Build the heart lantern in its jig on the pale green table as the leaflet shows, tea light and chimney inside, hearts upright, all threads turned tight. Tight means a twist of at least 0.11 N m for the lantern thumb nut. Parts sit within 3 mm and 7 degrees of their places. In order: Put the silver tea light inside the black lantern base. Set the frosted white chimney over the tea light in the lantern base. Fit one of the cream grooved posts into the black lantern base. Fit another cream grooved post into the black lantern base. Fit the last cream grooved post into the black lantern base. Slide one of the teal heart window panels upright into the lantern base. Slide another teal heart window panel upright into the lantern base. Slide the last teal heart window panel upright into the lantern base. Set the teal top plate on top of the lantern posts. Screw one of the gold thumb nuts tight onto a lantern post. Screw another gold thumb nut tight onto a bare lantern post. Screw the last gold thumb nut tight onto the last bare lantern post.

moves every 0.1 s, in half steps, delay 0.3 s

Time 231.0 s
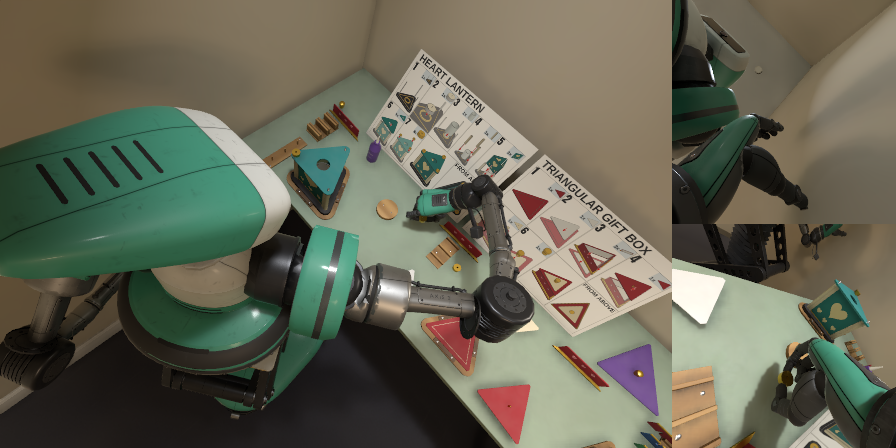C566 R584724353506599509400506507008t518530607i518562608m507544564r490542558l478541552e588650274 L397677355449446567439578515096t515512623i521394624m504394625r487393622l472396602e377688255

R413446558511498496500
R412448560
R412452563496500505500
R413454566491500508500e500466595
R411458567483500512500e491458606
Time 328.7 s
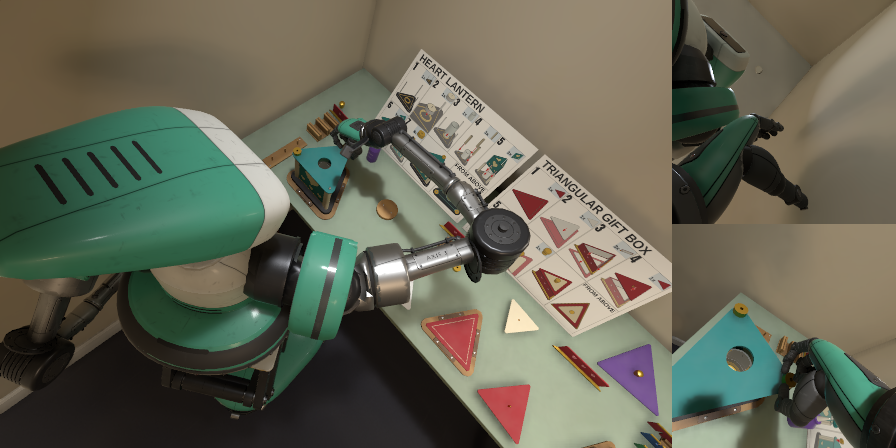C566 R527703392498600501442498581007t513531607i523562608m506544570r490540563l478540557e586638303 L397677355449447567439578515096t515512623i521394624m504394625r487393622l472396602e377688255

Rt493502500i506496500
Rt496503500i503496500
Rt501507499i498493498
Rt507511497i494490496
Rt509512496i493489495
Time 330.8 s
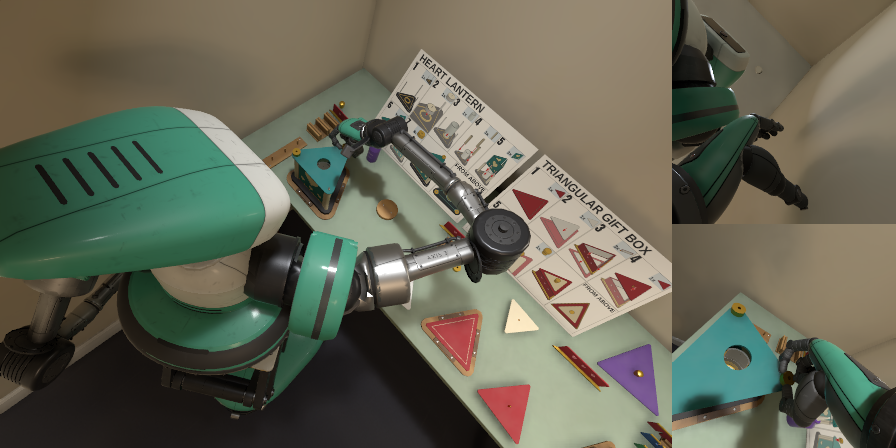C566 R527703392498600501442498581003t508533607i527560608m506544570r490540564l478540557e586638303 L397677355449447567439578515096t515512623i521394624m504394625r487393622l472396602e377688255

Rt499500500i501500500
Rt500499500i499500500m500500502r500500501
Rt503498500i496501500m500500504r500500502l500500501
hold
Rt504497500i496502500
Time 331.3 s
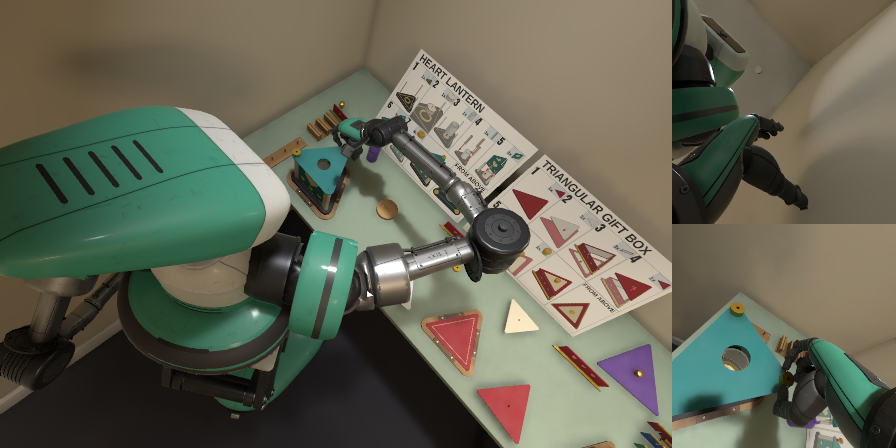C566 R527703393498600501442498581012t514528607i522567608m506544570r490540563l478540557e586638303 L397677355449447567439578515096t515512623i521394624m504394625r487393622l472396602e377688255

Ri498502500r500501501l501499502
R500490500
R500468500l500499501
R508450494503498497500t500497500i500503499
R527448473505492491500i500503499
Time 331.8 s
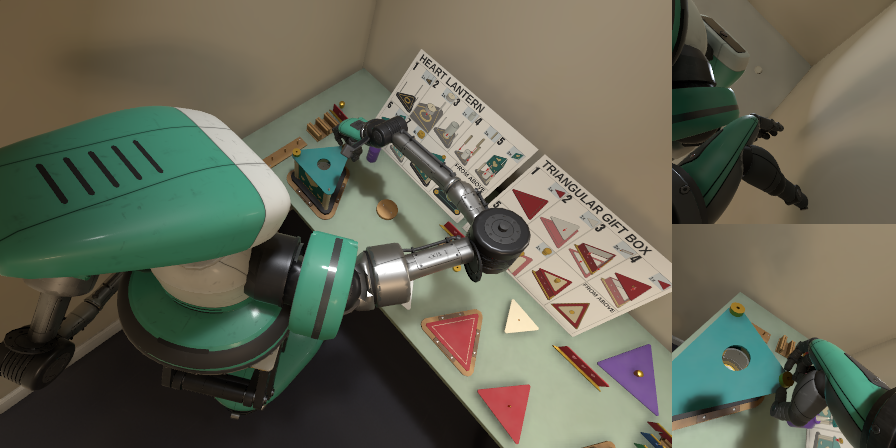C566 R527703393498600501442498581016t517525607i518569608m506544574r490540566l478540558e586638303 L397677355449447567439578515096t515512623i521394624m504394625r487393622l472396602e377688255

R551462451507484488500
R573486433511478483500
R585510422512474482500
R587520419514474480500
R587524419512474482500
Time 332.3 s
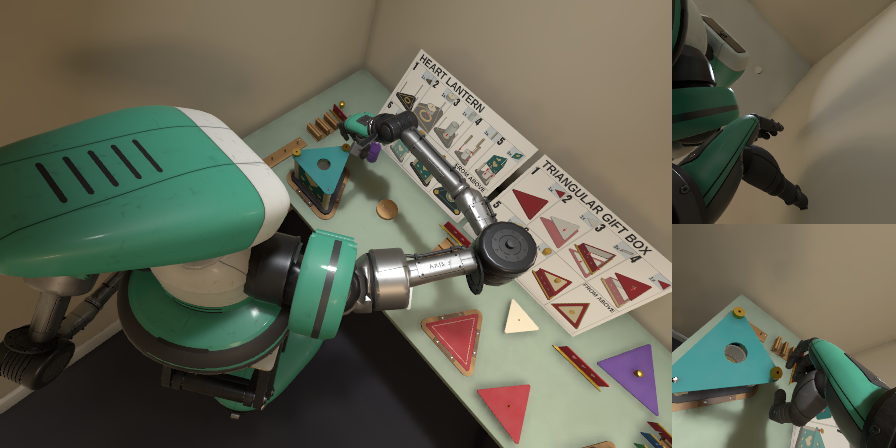C566 R532693388503600505437498578021t517522607i517572607m506544574r490541566l478539560e587639294 L397677355449447567439578515096t515512623i521394624m504394625r487393622l472396602e377688255

R587526419511474483500e474562393
R589528420507472485500e468562404
R587530422503472490500
R589532423499474494500
R589536423495474496500
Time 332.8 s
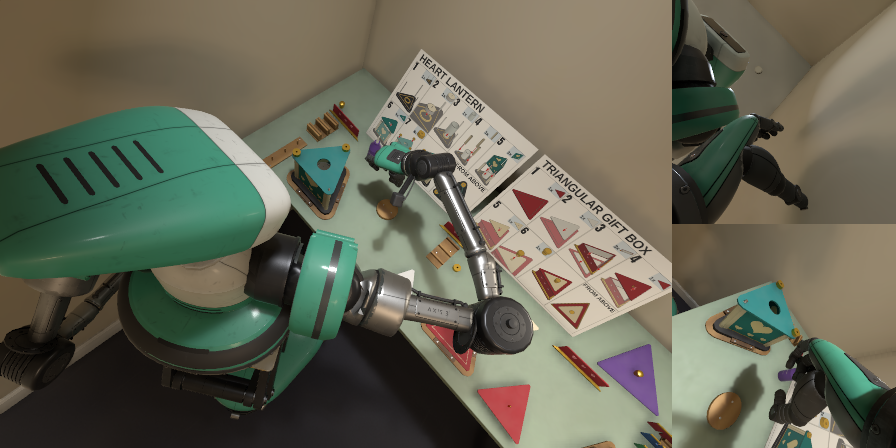C566 R555697368517597519422501562021t517522607i517572607m506544574r490541566l478539560e586653265 L397677355449446567439578515096t515512623i521394624m504394625r487393622l472396602e377688255

R588536424491474498500
R588538424487474503500e490510487
R589540426485474506500e500504503
R590542429481474508500e508494512
R588544430478476508500e518482525
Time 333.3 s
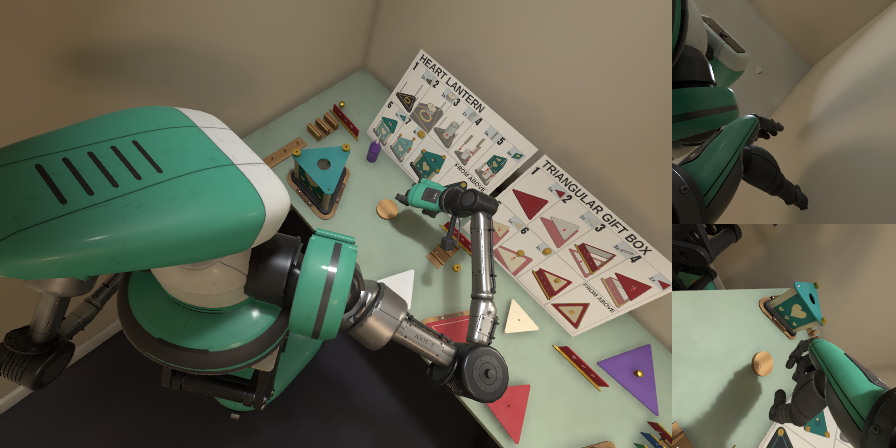C566 R577705349517596524409505542021t517522607i517572607m506544574r490541566l478539560e578662249 L397677355449446567439578515096t515512623i521394624m504394625r487393622l472396602e377688255

R588546430477476509500e524478537
R585548430477476509500
R582548435478476508500
R566552445481480505500e528460557
R539548468e521464543
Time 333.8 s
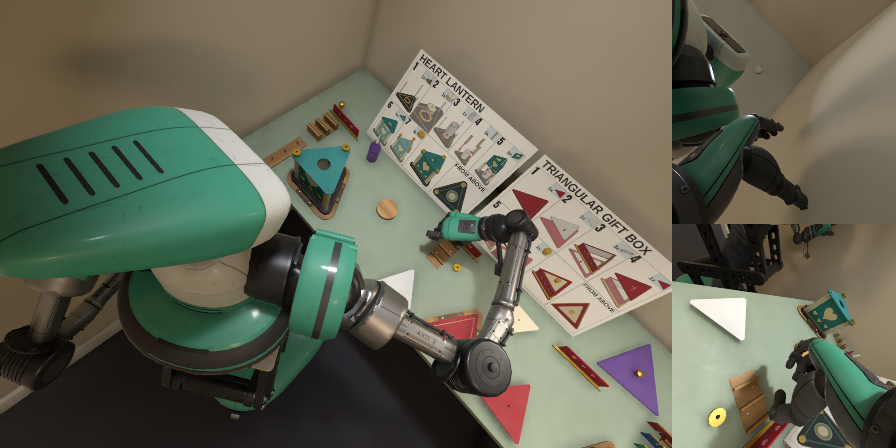C566 R599716330506599512402503520021t517522607i517572607m506544574r490541566l478539560e580661252 L397677355449447567439578515096t515512623i521394624m504394625r487393622l472396602e377688255

R516540487494496501500
R504522495
hold
hold
hold
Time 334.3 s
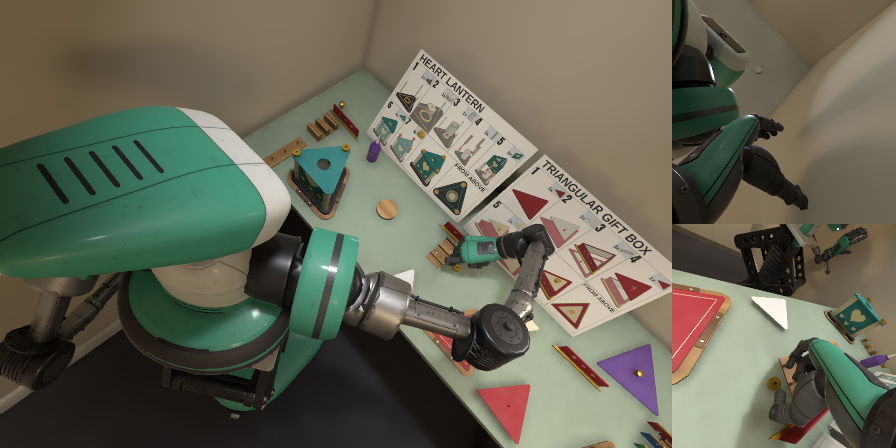C566 R612729319500600500400500507021t517522607i517572607m506544574r490541566l478539560e585653264 L397677355449447567439578515096t515512623i521394624m504394625r487393622l472396602e377688255

R502512501500500497500
R502522501
R500526503
R500522503
hold
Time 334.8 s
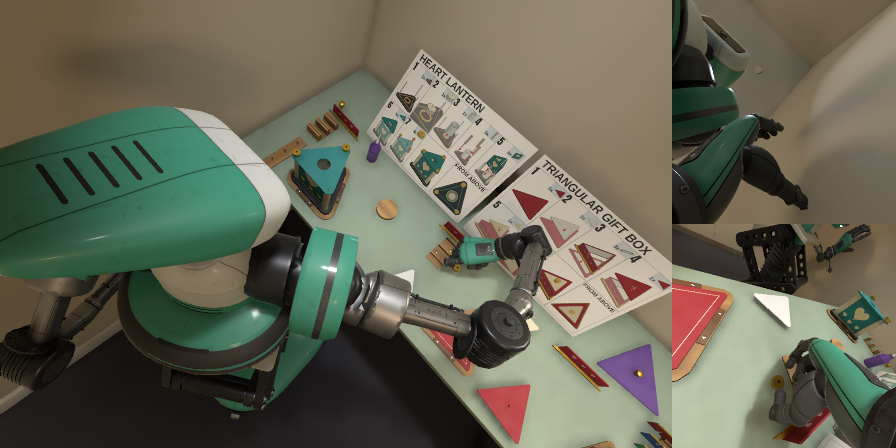C566 R613731319501600500400501507021t517522607i517572607m506544574r490541566l478539560e586653264 L397677355449447567439578515096t515512623i521394624m504394625r487393622l472396602e377688255

R500504500
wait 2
R500502500
R500506500
R498510499
R500500500
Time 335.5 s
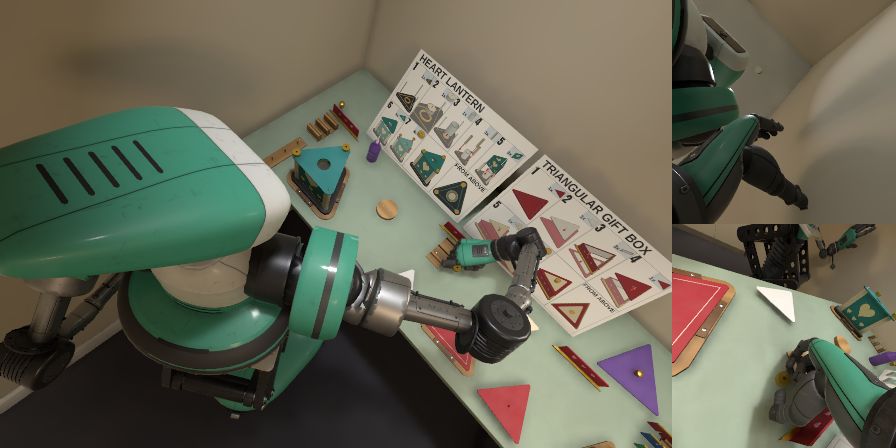C566 R613735319501600499400501507021t517522607i517572607m506544574r490541566l478539560e586653267 L397677355449447567439578515096t515512623i521394624m504394625r487393622l472396602e377688255

Ri499500501
hold
hold
hold
hold
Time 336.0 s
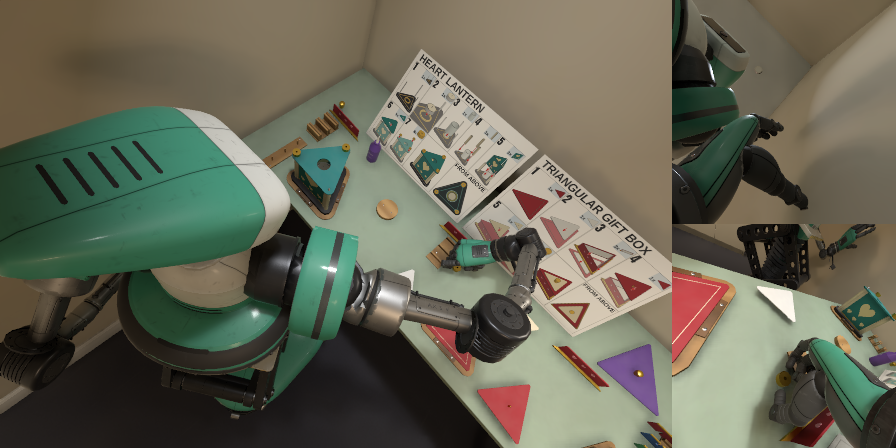C566 R613735319501600500400501507021t517522607i517572607m506544574r490541566l478539560e586653267 L397677355449447567439578515096t515512623i521394624m504394625r487393622l472396602e377688255

R500488500
R500478500
R500474500
R499478502
R500486500
hold
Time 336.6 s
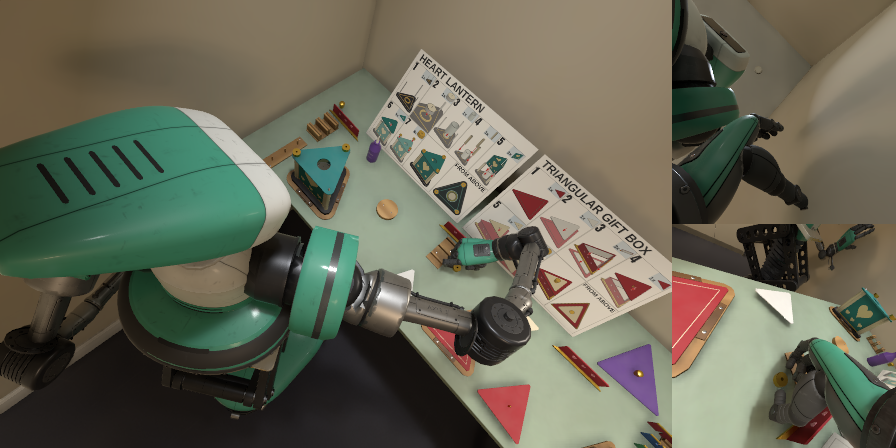C566 R613732319501600500400501507021t517522607i517572608m506544574r490541566l478539560e586653266 L397677355449447567439578515096t515512623i521394624m504394625r487393622l472396602e377688255

hold
hold
R498518499
R498532499497498500500
R498526499
R499510502
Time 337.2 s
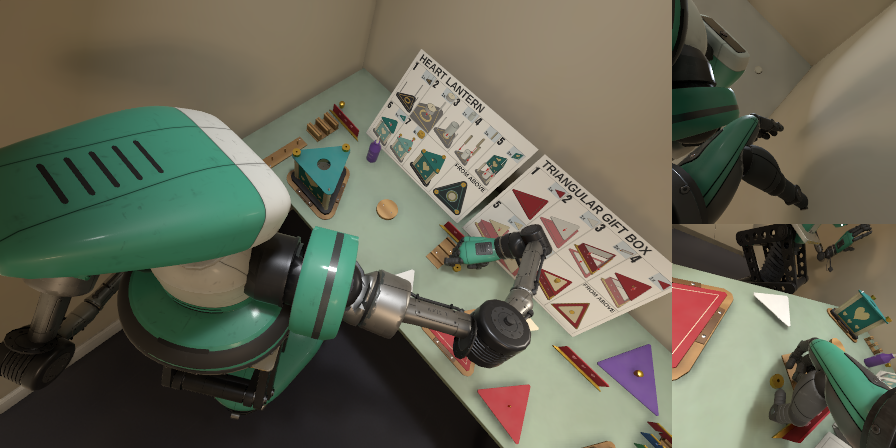C566 R613730319501600500400501507021t517522607i517572608m506544574r490541566l478539560e586653265 L397677355449447567439578515096t515512623i521394624m504394625r487393622l472396602e377688255

hold
hold
R500500500
R500504500
R500508500
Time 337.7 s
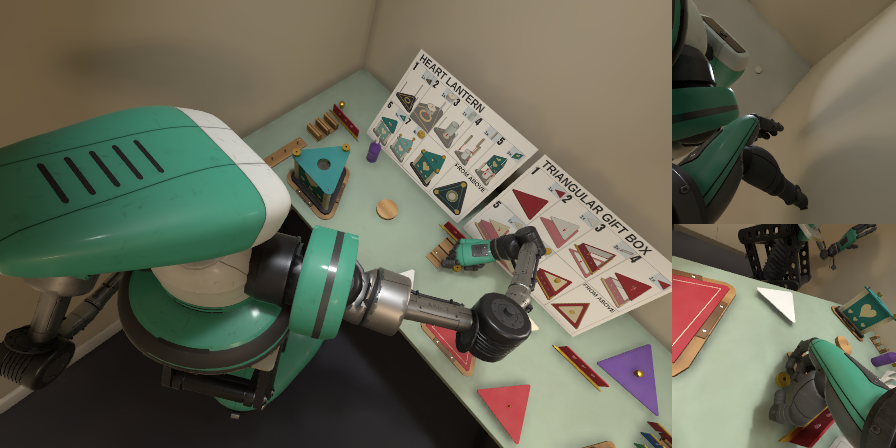C566 R612735319501600498400501506021t517522607i517572608m506544574r490541566l478539560e586652267 L397677355449447567439578515096t515512623i521394624m504394625r487393622l472396602e377688255

R502510501503500500500
R500498500500500500500
Ri500501500
hold
hold
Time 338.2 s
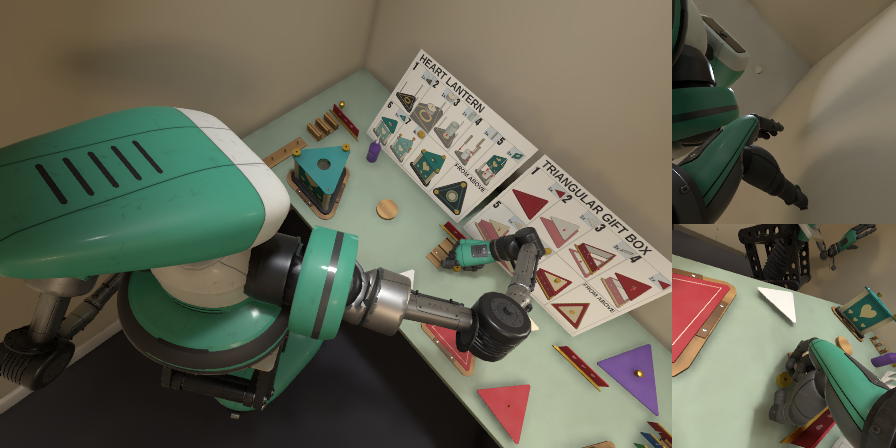C566 R612736319500600499400500506021t517522607i517571607m506544574r490541566l478539560e587652268 L397677355449447567439578515096t515512623i521394624m504394625r487393622l472396602e377688255

hold
hold
R502490501501500498500
R502478501
R500474500
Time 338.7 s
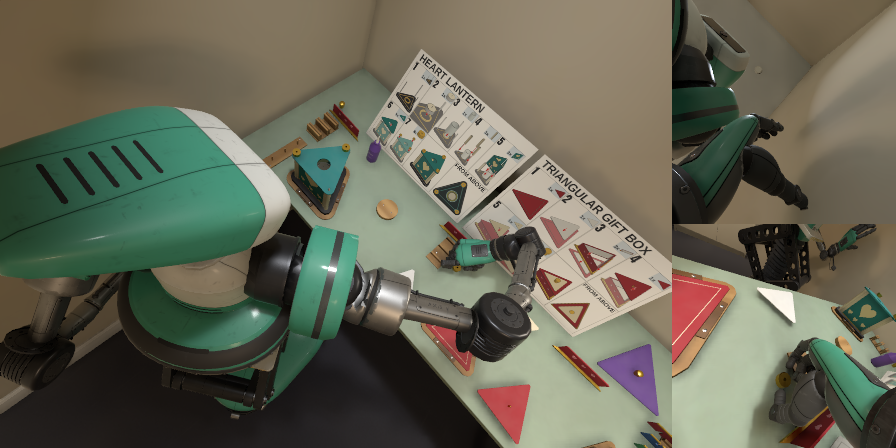C566 R612735319500600498400500506021t517522607i517572607m506544574r490541566l478539560e586652268 L397677355449447567439578515096t515512623i521394624m504394625r487393622l472396602e377688255

R498478499
R500486500
R500494500
hold
hold
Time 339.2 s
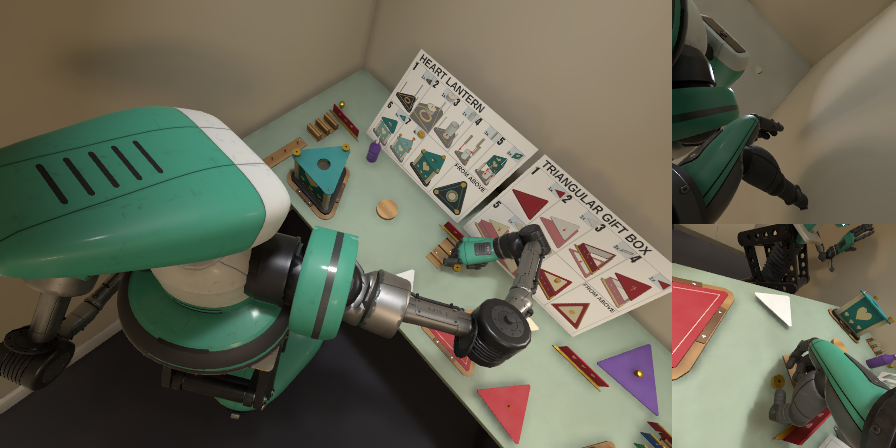C566 R612730319501600499400501506021t517522607i517572607m506544574r490541566l478539560e586652265 L397677355449447567439578515096t515512623i521394624m504394625r487393622l472396602e377688255

R500518500
R500532500500502500500
R500528500
hold
hold
hold
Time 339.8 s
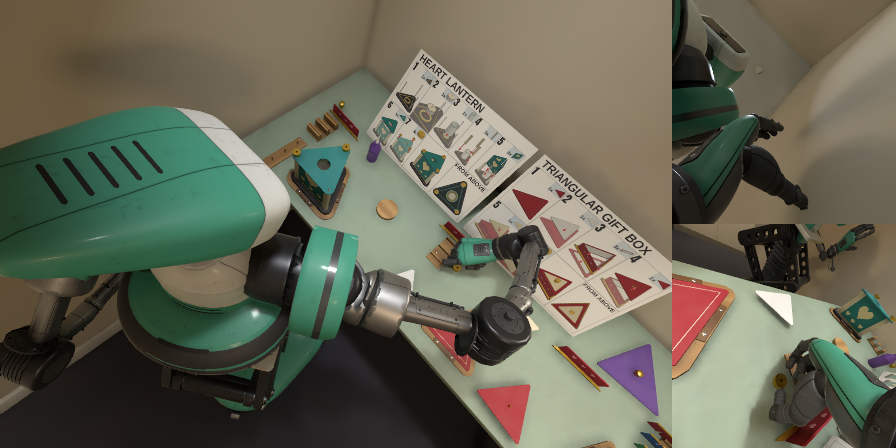C566 R612733319501600499400501506021t517522607i517572607m506544574r490541566l478539560e586652266 L397677355449447567439578515096t515512623i521394624m504394625r487393622l472396602e377688255

hold
hold
R500504500
R500508500
R500510500
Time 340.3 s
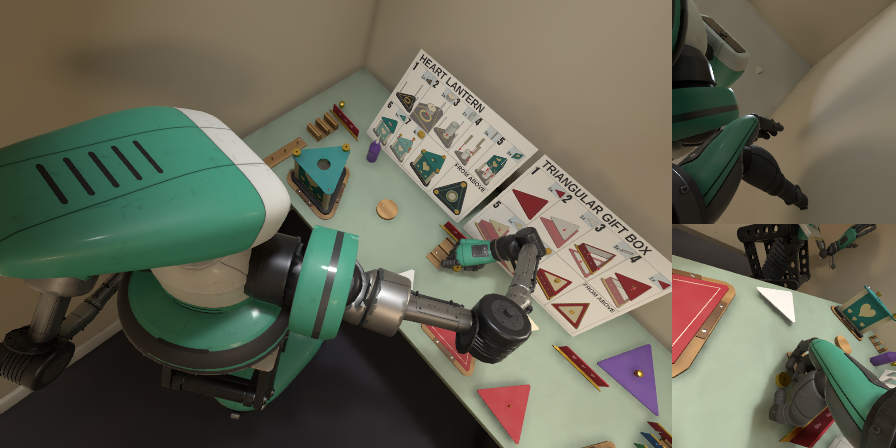C566 R612735319501600499400501507021t517522607i517572607m506544574r490541566l478539560e586652267 L397677355449447567439578515096t515512623i521394624m504394625r487393622l472396602e377688255

R500498500
hold
Ri500500501
hold
hold
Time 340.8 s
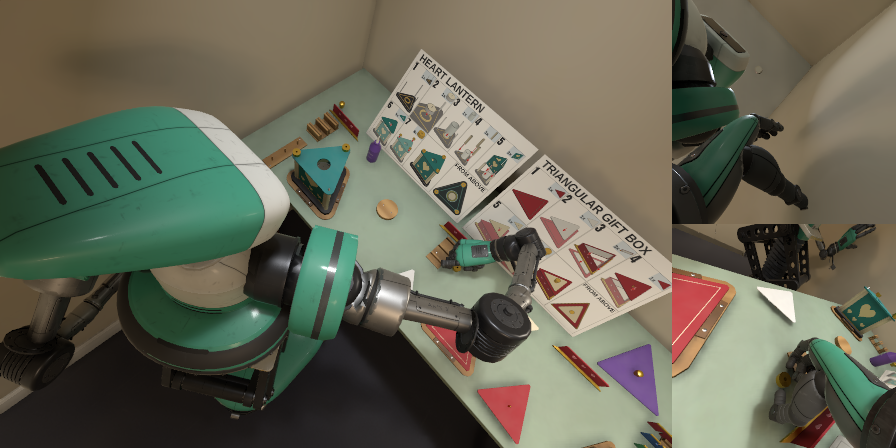C566 R612735319500600499400500507021t517522607i517572607m506544574r490541566l478539560e586652267 L397677355449447567439578515096t515512623i521394624m504394625r487393622l472396602e377688255

hold
R500490500
R500480500
R500474500
R500478500
R500486500
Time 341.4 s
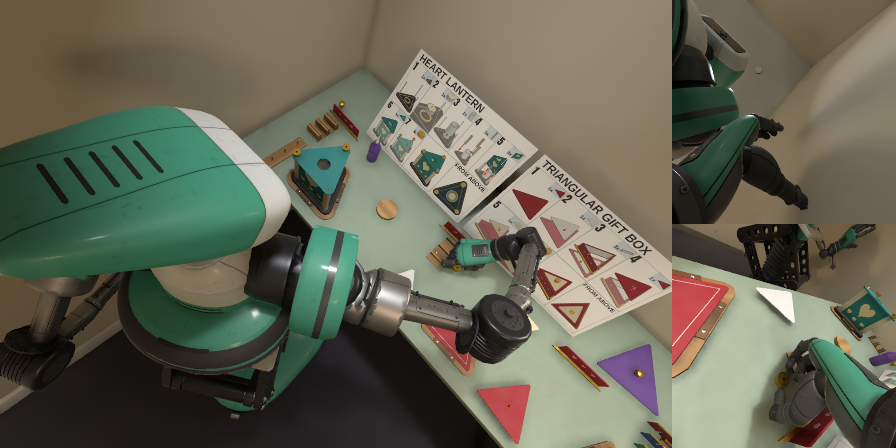C566 R613734319501600499400501507021t517522607i517572608m506544574r490541566l478539560e586652267 L397677355449447567439578515096t515512623i521394624m504394625r487393622l472396602e377688255

hold
hold
hold
R500518500
R500532500
R502526501
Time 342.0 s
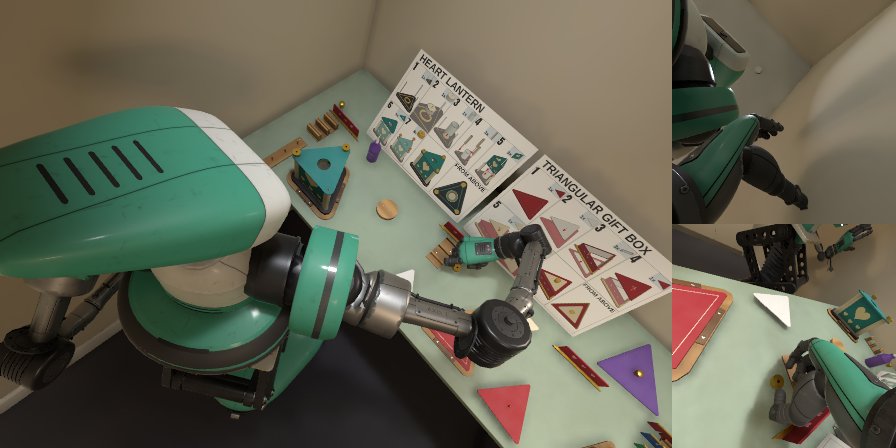C566 R612730319501600499400501507021t517522607i517572608m506544574r490541566l478539560e586652265 L397677355449447567439578515096t515512623i521394624m504394625r487393622l472396602e377688255

hold
R500500500
hold
hold
R500504500
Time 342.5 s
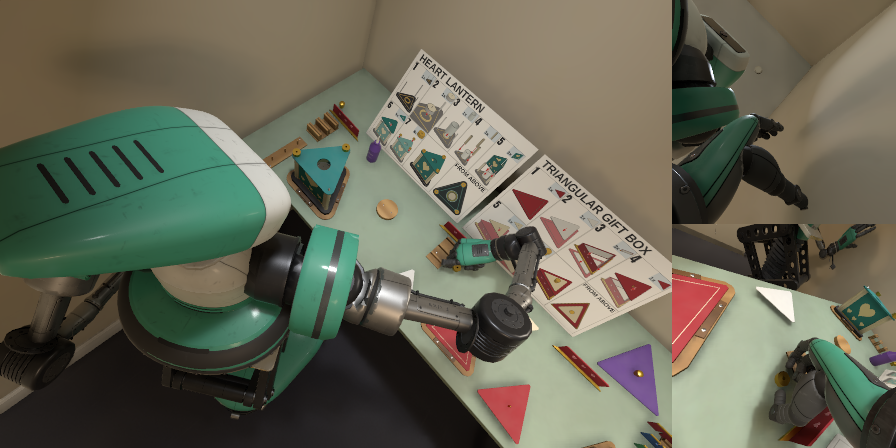C566 R613735319501600499400501507021t517522607i517572608m506544574r490541566l478539560e586652267 L397677355449447567439578515096t515512623i521394624m504394625r487393622l472396602e377688255

R500510500502498501500
R500512500
R500498500498500499500
hold
Ri499501500
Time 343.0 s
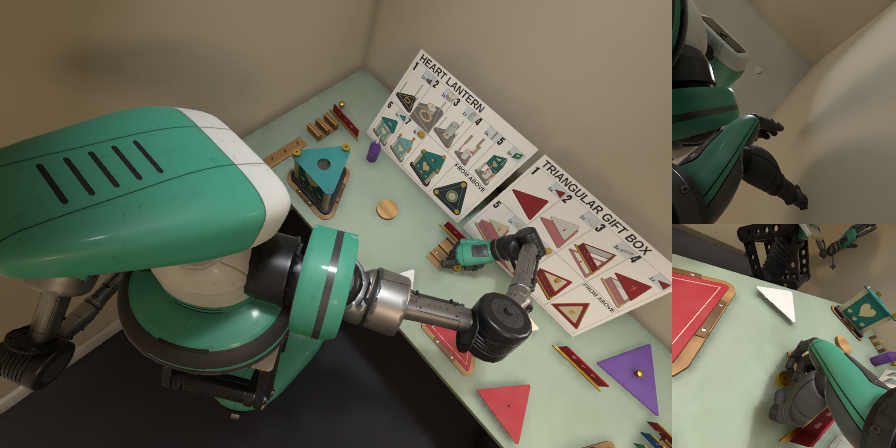C566 R613735319500600500400500506021t517522607i517572608m506544574r490541566l478539560e586652268 L397677355449447567439578515096t515512623i521394624m504394625r487393622l472396602e377688255

hold
hold
hold
R500490500502500501500
R500480500
R500474500
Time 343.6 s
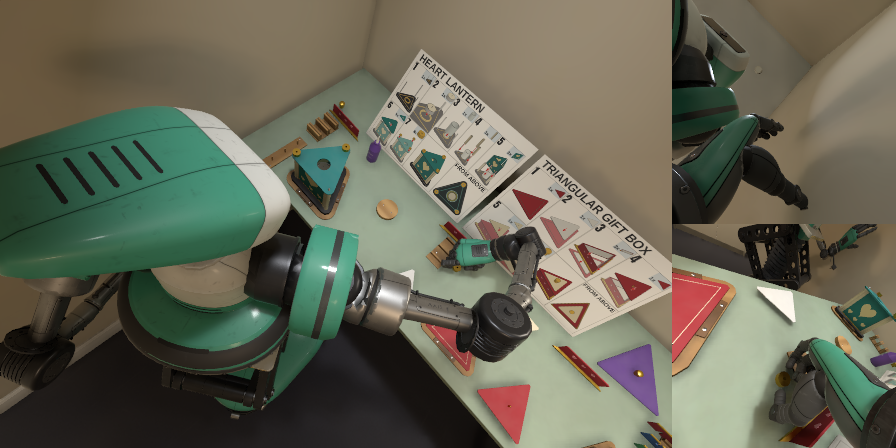C566 R613735319501600499400501506021t517522607i517572608m506544574r490541566l478539560e586652267 L397677355449447567439578515096t515512623i521394624m504394625r487393622l472396602e377688255

R498476499
R500486500
hold
R500500500
hold
